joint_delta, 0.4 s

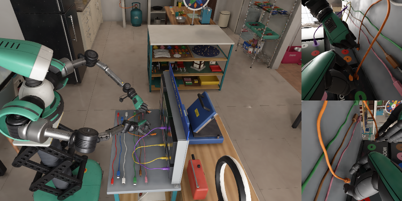R joints 85 13 -116 73 13 -24 29, 625 57 805, 71 -13 -69, 19 98 1, 14, tips 15 26 124, 15 68 125, 6 43 74, -10 40 66, -21 39 60. L joints 93 56 -117 90 -16 7 37, 618 206 865, 77 1 -64, -2 100 0, 2, tips 15 -35 125, 16 -59 126, 7 -45 65, -10 -43 57, -21 -41 52. Torso joints 263. Base. Camera 568 -888 1840, 5 78 -62, 100 -5 2

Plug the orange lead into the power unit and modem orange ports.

R510533497506445605464499t500500500i500500500m500500500r500500500l500500500 L499501501500500501499498t501492497i501508498m500500500r500500499l500500500 B500500500
